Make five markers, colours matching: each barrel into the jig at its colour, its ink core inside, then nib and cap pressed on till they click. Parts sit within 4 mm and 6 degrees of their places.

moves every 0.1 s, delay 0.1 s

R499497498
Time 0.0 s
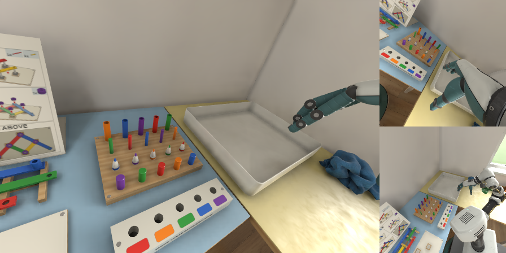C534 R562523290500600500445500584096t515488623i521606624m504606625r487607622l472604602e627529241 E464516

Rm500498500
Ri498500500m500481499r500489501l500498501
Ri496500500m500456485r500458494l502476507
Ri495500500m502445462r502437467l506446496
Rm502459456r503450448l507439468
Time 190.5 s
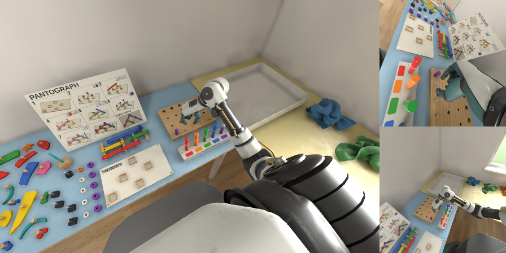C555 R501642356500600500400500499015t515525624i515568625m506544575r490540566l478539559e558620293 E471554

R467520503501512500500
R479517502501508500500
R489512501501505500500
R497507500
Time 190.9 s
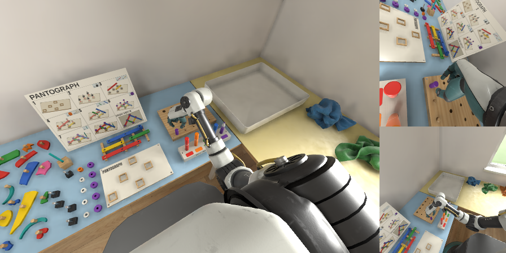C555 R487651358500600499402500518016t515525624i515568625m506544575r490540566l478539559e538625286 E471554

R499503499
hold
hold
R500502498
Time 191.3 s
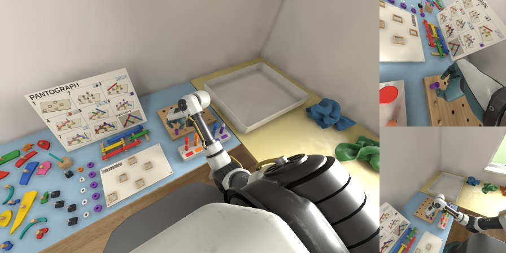C555 R486653358500600500402500520016t515525624i515568625m506544575r490540566l478539559e537626285 E471554

R500505498
R500508499
R500510499t500504500i500496500
R499508499
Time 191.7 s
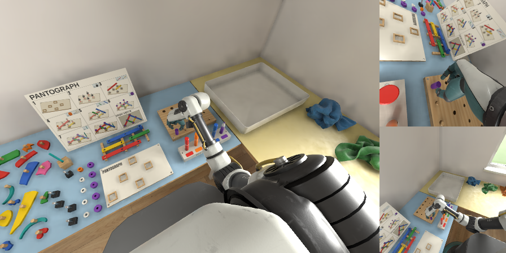C555 R486656358500600500402500519016t515525624i515568625m506544575r490540566l478539559e537626284 E471554

R499504499i500496500
R500501499t500503500i500496500
Rt500503500i500496500
Ri500495500
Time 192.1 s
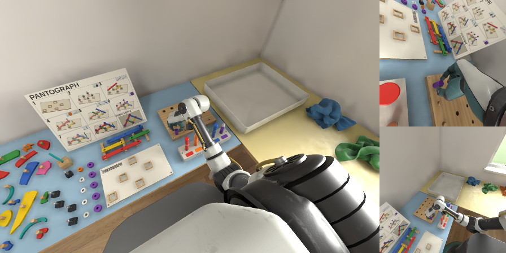C555 R486659358500600500402500519009t515529624i515563625m506544575r490540566l478539559e537626283 E471554

R499497499t500499500i500499500
R499490499500499500500t501503499i501496498m500500499r500500499
R501482499500498500500t501508498i501492497m500500497r500500497l501501498
R509473499500494500500t501512497i501490497
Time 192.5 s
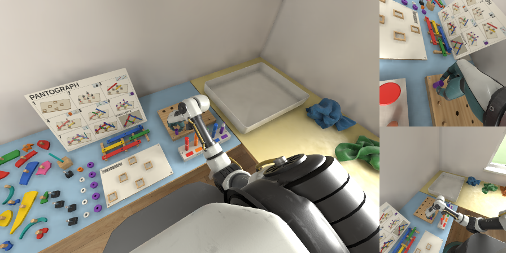C555 R486657357500600500402500519008t515530624i516561625m506544575r490540566l478539559e537626284 E471554

R518467499500490500500m500500497r500500497l501501497
R531466499500487500500m500500497r500500497
R541467499500485500500m500500497l500500498
R547470499500485500500m500500497r500500497l500500498
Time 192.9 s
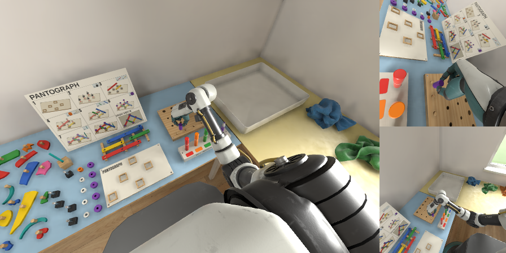C555 R494645358500600500400500506006t515531624i516560625m506544571r491540562l479540556e548623291 E471554

R548473499499485500500m500500497l500500498
R549475499499485500500m500500497r500500497l500501498
R550477500499485501500
R552480500500484501500m500500497r499501498l500501498
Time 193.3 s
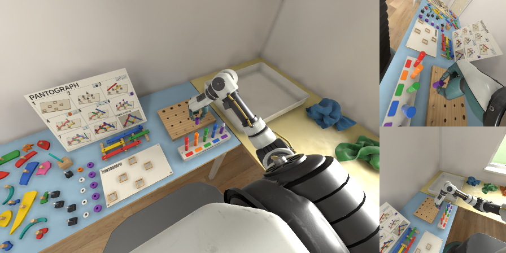C555 R514633357501600501401501483006t515531624i516560625m506544567r491540559l479540554e576608299 E471554

R552483499500485500500
R548488499499486500500
R539494499499489500500m500501498r500501499l500501499
R525501500500492500500
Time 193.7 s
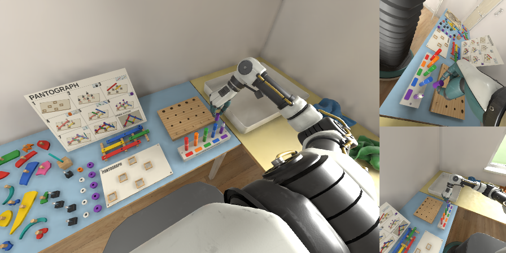C555 R536627358500600500408500461006t515531624i516560625m506544564r490541557l478541552e597584302 E471554

R514507500500495499500
R505507499r500502499
R501503499
R499500499
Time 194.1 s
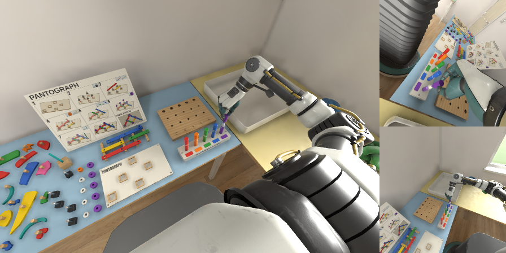C555 R544629358500600500411500454006t515531624i516560625m506545563r490542556l478542551e599580301 E471554

hold
hold
R499502499
R499507499500500501500
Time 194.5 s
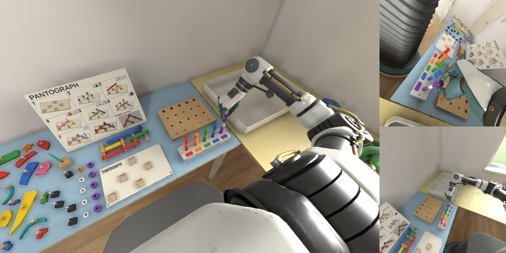C555 R544630358500600500411500454006t515532624i516560625m506545563r490543556l478542551e599581301 E471554

R500513499
R500516499
R499514499
R499509499t501508498i501493498
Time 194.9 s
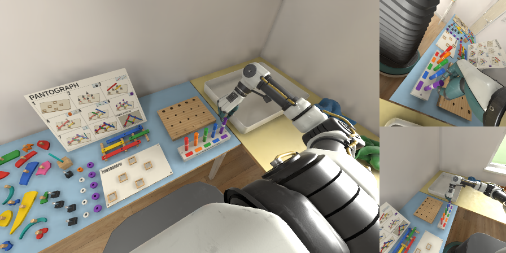C555 R544636357499600500411499454006t515532624i516560625m506545563r490543556l478542551e598585300 E471554

R499504499t500503499i500498499
R499502499t500499500i500501500
Rt500497500i500503500
R500497499t500497500
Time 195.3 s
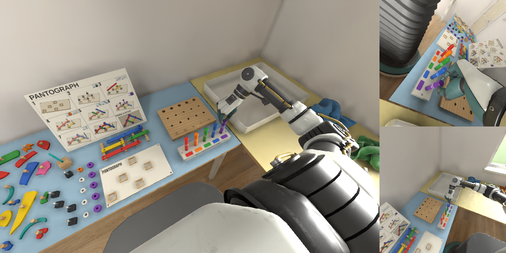C555 R544638357499600500411499454008t515530624i515561625m506545563r490543556l478542551e596588300 E471554

R500491499
R499486499t500505500i500496500m500498512r500497510l501497508
R498487500t500505500
R498490500i500495500
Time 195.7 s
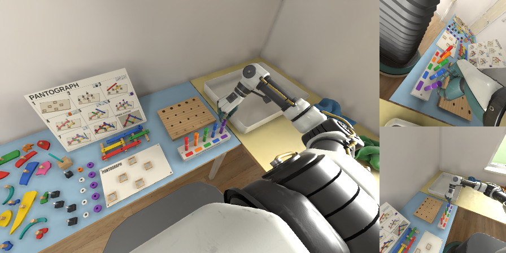C555 R544635357500600500411500454007t515531624i516561625m507543569r490541561l479540555e598585300 E471554

Rt500503500i500495500
Rt500503500i500495500r500500501l500500501
Ri500495500
R499500499t500503501i501495500
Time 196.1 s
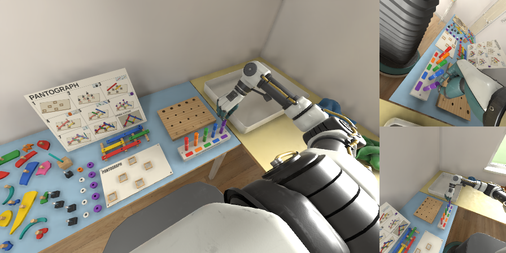C555 R544633358499600500411500454000t515535624i516555626m507543575r490540566l479539560e598584301 E471554

R499502499t500503501
R500503499t500504500
R500505499t500506500
R500507498t500504499i500496499m500500499
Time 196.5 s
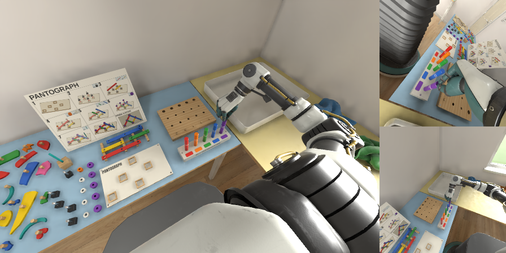C555 R544635358499600500411499454000t515538625i517552626m507543575r490540566l479539560e598585300 E471554

R500509498t501507497i501491497m500500498r500500498l500500498
R501511498t502510496i503486495m500500497r500500497l501500497
R501511499t502511496m500500497r500500497
R502509500m500500497r500500497l501501497
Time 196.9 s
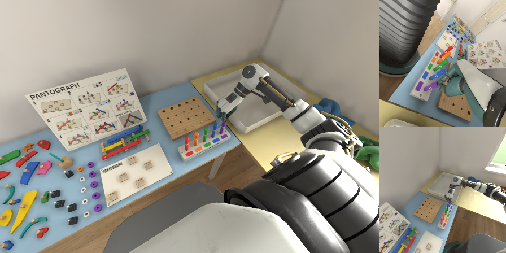C555 R544636358499600501411500454000t515539624i518552626m507543572r490540564l479539558e598586301 E471554

R501504501i500486495m500500497r500500497
R500499501m500500497r500500497l500500498
R499498500m500500497r500500497l500500498
hold
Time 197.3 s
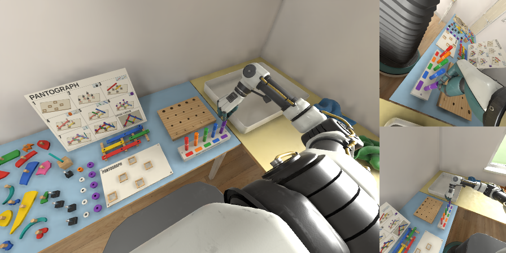C555 R544635358499600500411500454000t514538624i517550625m507543568r490540560l479540555e597585300 E471554

R498499499m500500497r500501497l500501498
Rm500500497l500501498
Rm500500497
Rt502511496i502490496m500501498r499501499l500501498
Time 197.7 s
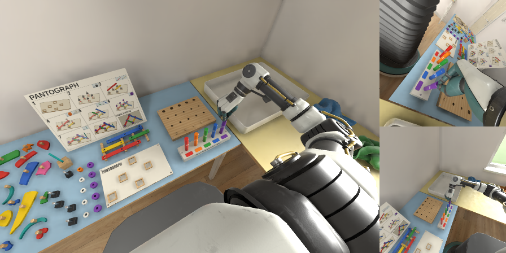C555 R544635358500600500411500454000t514538625i517550625m507544565r490541557l479541552e597586300 E471554

Rt501507498i501494498r499502499l500501499
Rt501509498i501493498m500501500
Rt501508498i501495499r500501500l500500501
R499494499t501504499i500499500m500500502r500500502
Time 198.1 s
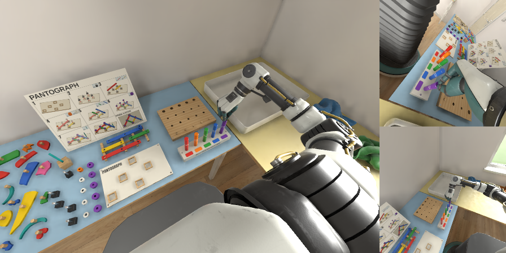C555 R544635358499600500411500454000t514538625i517549625m507545563r490542556l478542551e597586300 E471554

R500486499t501491500i499513502m500499505r500499504l500500503
R502472502t501479500i498526501m500500506r500498507l501497505
R505459506t500477500i498531501m500500506r500499504l501498504
R510457512i499519498m500500506r500500502
